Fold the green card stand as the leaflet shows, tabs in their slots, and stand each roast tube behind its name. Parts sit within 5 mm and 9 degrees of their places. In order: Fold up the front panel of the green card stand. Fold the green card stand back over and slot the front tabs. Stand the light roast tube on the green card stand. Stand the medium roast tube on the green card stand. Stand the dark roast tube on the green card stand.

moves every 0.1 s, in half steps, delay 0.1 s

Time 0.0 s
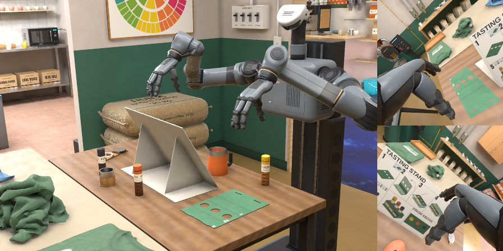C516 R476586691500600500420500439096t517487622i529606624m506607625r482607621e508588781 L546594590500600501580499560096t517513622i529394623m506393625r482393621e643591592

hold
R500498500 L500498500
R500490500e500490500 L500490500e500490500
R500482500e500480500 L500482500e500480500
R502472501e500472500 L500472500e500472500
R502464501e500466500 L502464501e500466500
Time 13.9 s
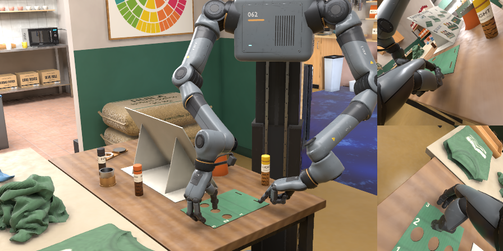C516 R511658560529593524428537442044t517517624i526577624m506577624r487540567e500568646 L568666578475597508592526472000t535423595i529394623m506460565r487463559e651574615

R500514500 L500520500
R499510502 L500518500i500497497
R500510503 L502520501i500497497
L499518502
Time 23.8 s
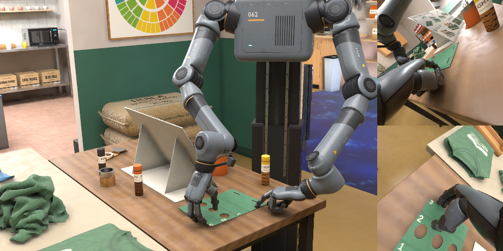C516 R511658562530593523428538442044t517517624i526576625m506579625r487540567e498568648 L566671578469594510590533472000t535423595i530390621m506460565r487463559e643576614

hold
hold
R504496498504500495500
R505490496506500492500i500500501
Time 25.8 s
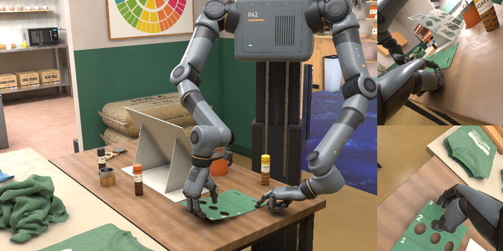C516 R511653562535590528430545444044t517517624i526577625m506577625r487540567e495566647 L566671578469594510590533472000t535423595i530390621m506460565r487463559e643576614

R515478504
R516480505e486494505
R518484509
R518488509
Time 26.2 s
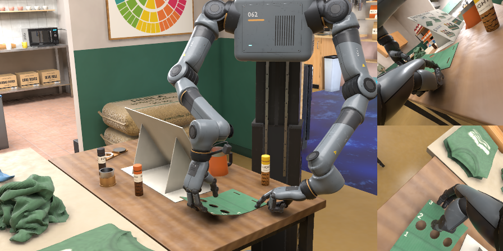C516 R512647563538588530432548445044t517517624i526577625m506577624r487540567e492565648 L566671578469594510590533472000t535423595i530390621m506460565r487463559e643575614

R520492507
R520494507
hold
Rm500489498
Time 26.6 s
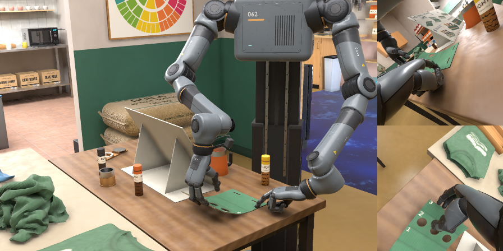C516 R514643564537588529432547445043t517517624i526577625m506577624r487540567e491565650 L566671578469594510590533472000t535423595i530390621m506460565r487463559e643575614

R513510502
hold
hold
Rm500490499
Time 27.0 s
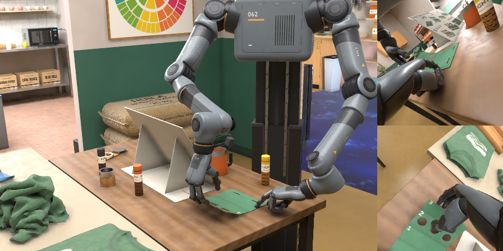C516 R514643565537588530432548445043t517517624i526577625m506576624r487540567e491565650 L566671578469594510590533472000t535423595i530390621m506460565r487463559e643575614

R515508504
R518502506
R520496510 Li497527505
R523494512
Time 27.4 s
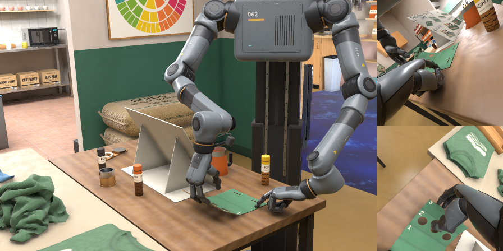C516 R515642565537588529432548445043t517517624i526577625m506576624r487540567e490565651 L566671578469594510590533472000t535423595i530390621m506460565r487463559e643575614

R523494512
R522494511m500493499
R514500505504500498500m500496500
R497514490503500500500m500499501
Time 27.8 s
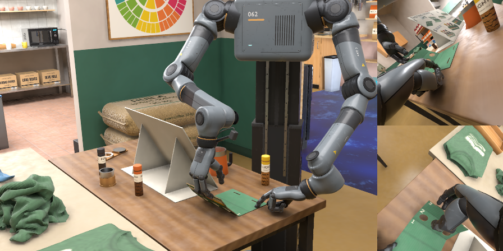C516 R518638568538588530432548445040t517517624i526577625m506570623r487540567e489566652 L566671578469594510590533472000t535423595i529391621m506460565r487463559e643575614

R481528478500500500500m500501502 Li497526505
R475542474498500503500m500502502
R476554475496500505500m500502501
R481560478492500507500m500502500
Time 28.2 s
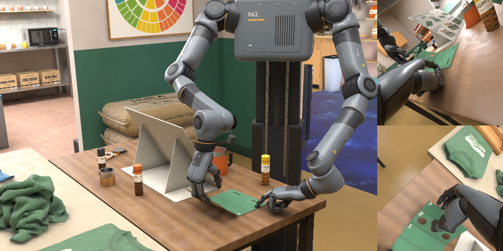C516 R513644564535589529431545444042t517517624i526577625m506573625r487540567e492566649 L566671578469595510590533472000t535423595i529390621m506460565r487463559e643576614

R486558482491500508500m500502500 Li497526506
R490554487493500510500 Li497526506
R494542491494500508500m500502500
R496524495
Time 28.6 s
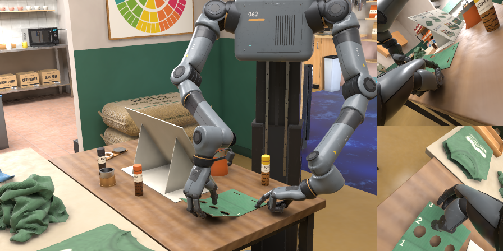C516 R511655561530592524428538442043t517517624i526577625m506575625r487540567e498567647 L566671578469595510590533472000t535423595i530389620m506460565r487463559e643576614

hold
R496504495 Li497527506
hold
hold
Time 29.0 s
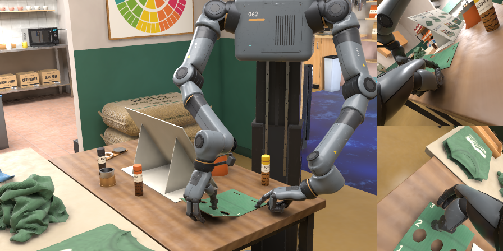C516 R510657561529593523428537442043t517517624i526577625m506576625r487540567e498568647 L566671578469595510590533472000t535423595i530389620m506460565r487463559e643575614

R500512500499500502500t500502500i500498500m500497500 Li497527505
R504520505495502506500t500506500i499495500m500494500
R512520511490502513500i499495500 Li497528505
R518514513486500519500t501509498i500495499m500495498r500500499e494514525
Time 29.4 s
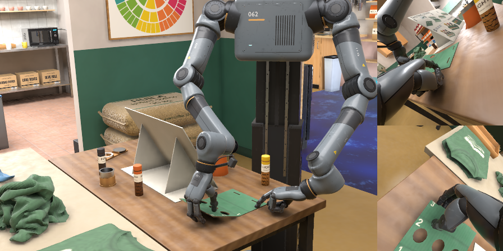C516 R511659562525595520426532441036t517520624i526573625m506572625r487540567e499569648 L566671578469595510590533472000t535423595i530390620m506460565r487463559e643576614

R514510511482500524500t501512498i500494499m500494498r500500497e497514525
R510510507480500527500t500499500i500499500m500501500r500499500e506514522
R509510504479500529500t499497501r500500501
R509512504477500528500t499496501m500503501
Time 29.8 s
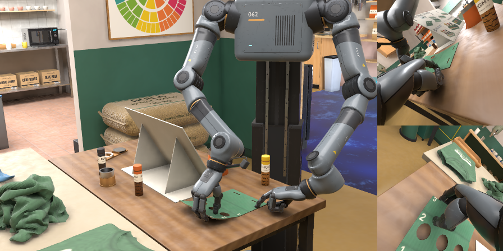C516 R513660564504600504422506438029t517526623i526574625m506570624r487540566e499572654 L566671578469595510590533472000t535423595i529391620m506460565r487463559e643575614

R511512506477500528500t499495501
R510510507477500531500i500495499 Li497526506
R511508508479498529500t499494501i499494499
R511508506480498527500t499493501i499493499
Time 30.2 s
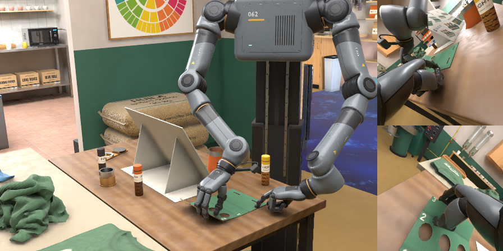C516 R515659565484598486423479440029t517527623i526574625m506571625r487540567e503575656 L566671578469595510590533472000t535423595i530390620m506460565r487463559e643576614

R511508506482500524500t499491502
R511508506485500521500t499490502i499493499
R509510504490500513500i499493499
R506510502t499489502i499493499
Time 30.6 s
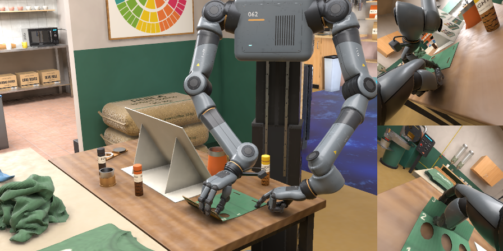C516 R516659566470592476427462443028t517527623i526572625m506571625r487540567e507576656 L566671578469595510590533472000t535423595i530390621m506460565r487463559e643576614

Rt499488501
R503510500502498501500i499493499
Rt499488501
hold
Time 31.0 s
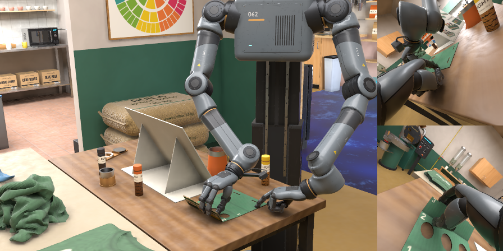C516 R516659566469592475428460443030t517524624i526570625m506571625r487540567e508576656 L566671578469595510590533472000t535423595i530390621m506460565r487463559e643576614

Li497527505
hold
Rt499493501m500499500
R504510501500500500500t500503500i500499500m500495500
R507510500498500503500t500505500
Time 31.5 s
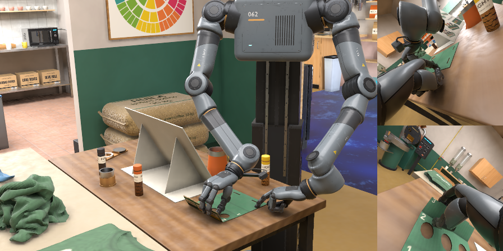C516 R516659566469592475428460443030t517523624i526570625m506570625r487540567e508576656 L566671578469595510590533472000t535423595i529390621m506460565r487463559e643576614

R506508499t500505500i500499500m500495500
R501506498502498501500t500505500m500499500
R501506498504498498500t500505500i500497500
R501506498505500496500t500505500
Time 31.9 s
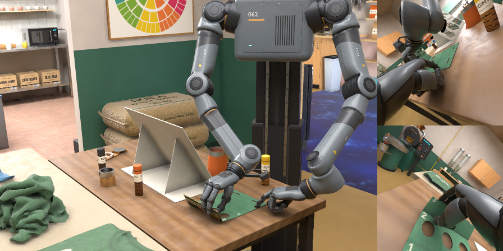C516 R516659566468591473429458444025t517529624i526573625m506567625r487540567e509577656 L566671578469595510590533472000t535423595i529390620m506460565r487463559e643576614

R502506497506500495500t500505500
R502506497506500495500t500504500i500496499m500500499 Li497526506
R502506497505500494500t500505500
R501506498508500493500t500504500i500497499
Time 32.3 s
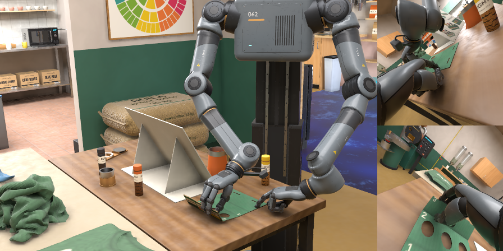C516 R516658566470592476427462443020t517535624i526574625m506568625r487540567e507576656 L566671578469595510590533472000t535423595i529390621m506460565r487463559e643576614

R501506498508500493500t500505500i500498500
R501506498506500495500t500505500i500499500m500499500
R502506497t501504498i500496499m500498499
R502506497502498497500t501510495i499492498m500494498r500500497
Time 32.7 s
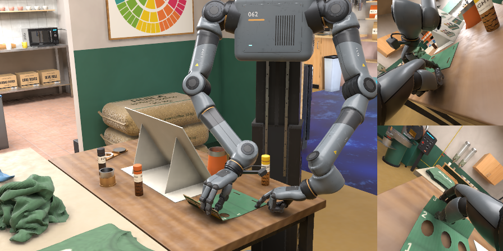C516 R517658567475595480426467442015t517541624i526577625m506569625r487540567e506576657 L566671578469595510590533472000t535423595i530390621m506460565r487463559e643576614

Rt502515493i499488498m500490497e494496495
Rt502514493i499488498m500491497r500500497
Rt502511495r500500497 Li497527505
Ri499492499r500500497
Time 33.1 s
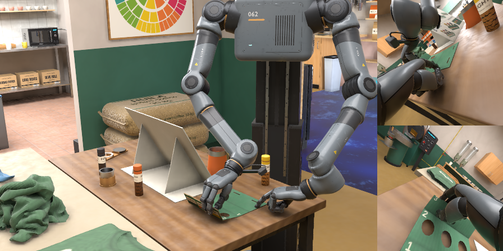C516 R517658567476595479426468441005t517547621i526571624m506565623r487540563e505576656 L566671578469595510590533472000t535423595i530390621m506460565r487463559e643575614

Rr500500497
Rt502509496i500494499
Rt501504498i500497499m500497499r500501500
Rt500499500i500500499m500501500r500500502
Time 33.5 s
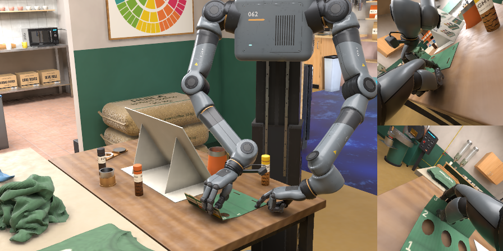C516 R517658567476595480426469441004t517547620i526570624m506565623r487540560e505576656 L566671578469595510590533472000t535423595i529390621m506460565r487463559e643575614

Rt500499500i500501500
R498506496t500498500i500501500m500502500
Rt500497500i500501500
Rt500496501i500501500m500502500
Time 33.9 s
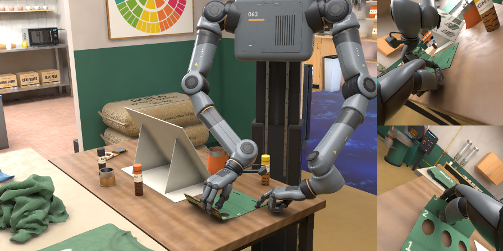C516 R517658567476595480426469441009t517546620i526575624m506567624r487540562e505576656 L566671578469595510590533472000t535423595i529390620m506460565r487463559e643575614

Rm500502500 Li497526506
hold
Rt500498500i500497500
Li497526506
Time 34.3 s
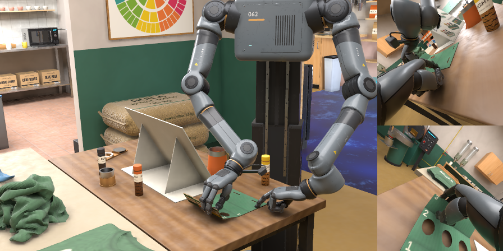C516 R517658567476595480426469441015t517542621i526577624m506570624r487540562e505576656 L566671578469595510590533472000t535423595i530390620m506460565r487463559e643575614

R498504496i500496500
hold
Ri500495500 Li497527506
Rt500501500m500498500
Rm500497500
R500504497i500495499m500496499
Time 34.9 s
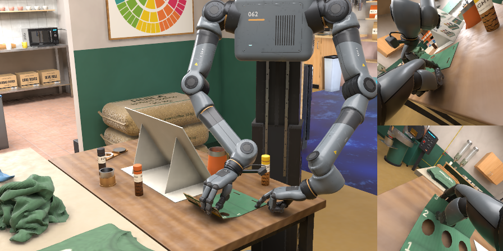C516 R517658567476595480426469441015t517541621i526576624m506569624r487540562e505575656 L566671578469595510590533472000t535423595i530389620m506460565r487463559e643575614

Rt500501500
Ri500495500 Li497527505
Rt500502500m500498500
hold
Li497527505
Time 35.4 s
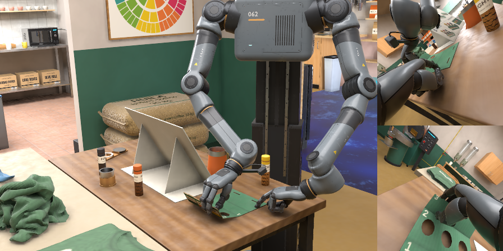C516 R517658567476595480426469441013t517542621i526575624m506566623r487540562e504575656 L566671578469595510590533472000t535423595i530390620m506460565r487463559e642575614

Ri500495499
Rt500494502i500497500m500501501r500500505
Rt501501500i500496500m500498500r500500503
Rt501509496i500494499m500494498r500501499
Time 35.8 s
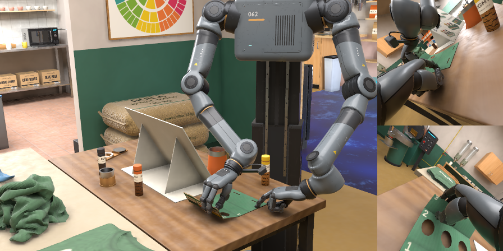C516 R517658567476595480426469441014t517540622i526575624m506566624r487540565e504575656 L566671578469595510590533472000t535423595i529390620m506460565r487463559e642575614

Rt502515494i499491499m500492497r500500497 Li497526506
Rr500500497
Ri499492499m500494498r500500497
Rm500494498
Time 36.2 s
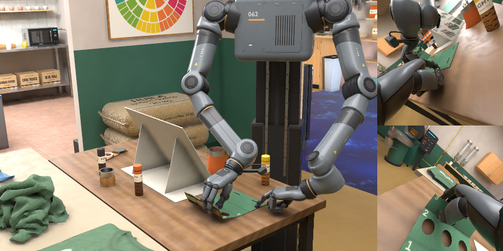C516 R517658567476595480426469441006t517545620i526571624m506563623r487541561e504576657 L566671578469595510590533472000t535423595i530390620m506460565r487463559e643575614

Rr500500497
Rm500494498r500501497
Rt502511495
Rm500494498r500501498
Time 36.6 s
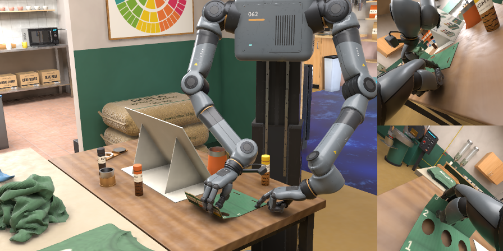C516 R517658567476595480426469441005t517545620i526570624m506563623r487542557e504576657 L566671578469595510590533472000t535423595i530390621m506460565r487463559e643575614

hold
hold
R496508495
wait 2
Li497528505
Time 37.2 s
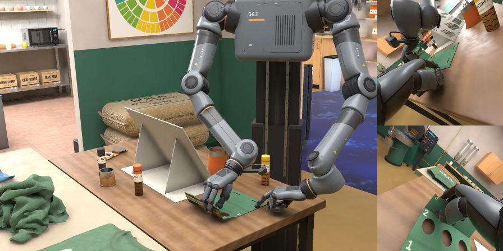C516 R517658567476595480426469441005t517545620i526570624m506562623r487542557e505576656 L566671578469595510590533472000t535423595i530389620m506460565r487463559e643575614

hold
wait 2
R499502494506502495500
R499498494511502488500 Li497526505
R499498494512500487500t501510496m500493497r500501500
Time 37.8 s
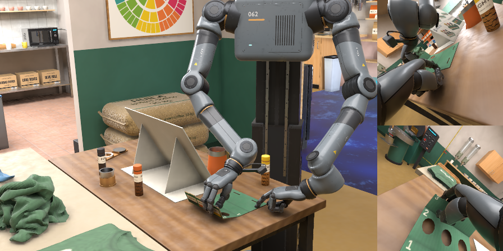C516 R518658567479596483424473440004t517546620i526569623m506563623r487542557e504575657 L566671578469595510590533472000t535423595i529391621m506460565r487463559e642575614

R500498497512500487500
R500498497512500484500m500492497
R500500497512500484500
R501500496514500485500t501508497m500491497
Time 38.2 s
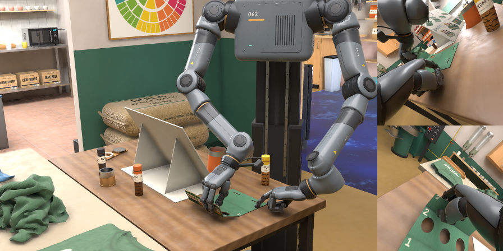C516 R518656568492599492422489438000t517548619i525567623m506563623r486543557e500574658 L566671578469595510590533472000t535423595i529390621m506460565r487463559e642575614

R501500496514500485500i500498500m500490496 Li497526506
R501500496514500485500i500498500
R501502496511500486500m500489496
R502502497507500490500i500498500m500488495 Li497526506
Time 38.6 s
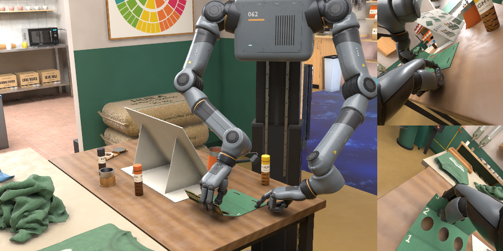C516 R518656568501600501422501438000t517549619i525566623m506563624r486543557e498574658 L566671578469595510590533472000t535423595i530390621m506460565r487463559e643575614

hold
Rt501506498
hold
Rm500487495
Rt501507497i500497499
Li497527505
R507494500499502502500m500487494
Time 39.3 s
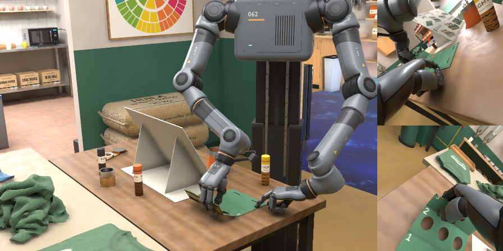C516 R518655568504600502422505438000t517549620i525566623m506563624r486543557e498573658 L566671578469595510590533472000t535423595i530389621m506460565r487463559e643575614

R511478506
R522464514498500503500i500498500m500486494e486500512
R533458522497500508500e488500513
R543458529493500510500t501506498
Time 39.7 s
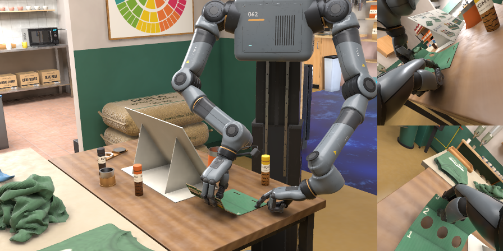C516 R521648570501600500422501438000t517550620i525566623m506564624r486543556e495573660 L566671578469594510590533472000t535423595i530390620m506460565r487463559e643576614

R551462533489500514500i500497499
R555470536485500521500t501505498m500485493 Li497526506
R556474539482500524500
R557478540479500525500
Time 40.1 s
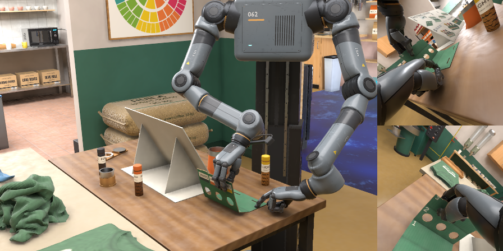C516 R530641577490599492422487439000t517550620i525566624m506564625r486542556e497575663 L566671578469594510590533472000t535423595i530390620m506460565r487463559e643576614

R557482540479500525500t502509496
R559492541481500526500t502510496i500499500e543516499
R561498543481500526500e548514496
R556504539482500521500
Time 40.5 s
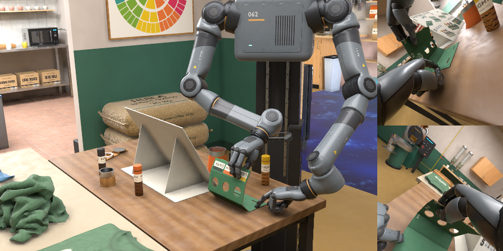C516 R542636586471593477427463442000t517547621i525564623m506562623r486543557e504579665 L566671578469595510590533472000t535423595i530389620m506460565r487463559e643576614

R548510533485500516500
R535512523490502513500 Li497528506
R522512514494502508500t502512495
R501506498
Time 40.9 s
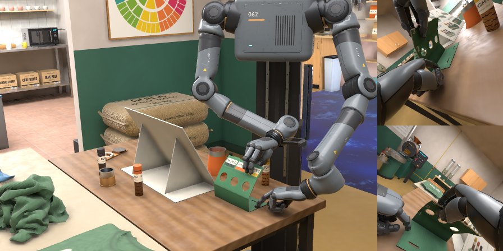C516 R552637594458585467433447448000t517546621i525564623m506562623r486543557e515582665 L566671578469595510590533472000t535423595i530389620m506460565r487463559e643576614

R482498481501500498500
R465498469504500495500
R454502461505500494500
R448512456506500495500 Li497528505
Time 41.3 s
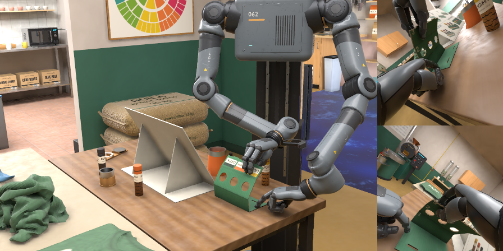C516 R549637592458584466434446448000t517547621i525564623m506562623r486543557e513581665 L566671578469595510590533472000t535423595i530390621m506460565r487463559e643576614

R449522455508500493500e471488486
R456534462510500487500
R467540471511500486500
R478538479510500487500
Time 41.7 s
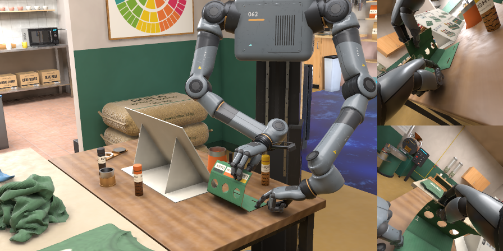C516 R540640585463588470431452446000t516547621i525564623m506562623r486543557e507579663 L566671578469595510590533472000t535423595i529391621m506460565r487463559e643576614

R486532485508502489500
R493522490 Li497526505
hold
Ri501500500
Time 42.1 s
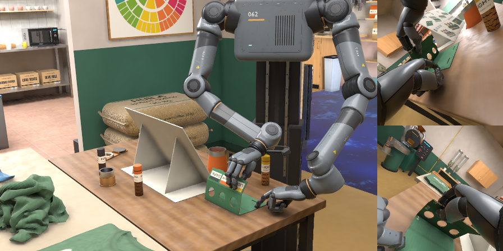C516 R537645582468591475428459444000t516547621i525564623m506562623r486543557e506579663 L566671578469595510590533472000t535423595i529391621m506460565r487463559e643576614

Li497526505
Li497525505
hold
R499506494502500497500t501509496m500490496
R493500490504500495500t500503499m500496499
R486494485506500495500t500499500i500501500m500501500
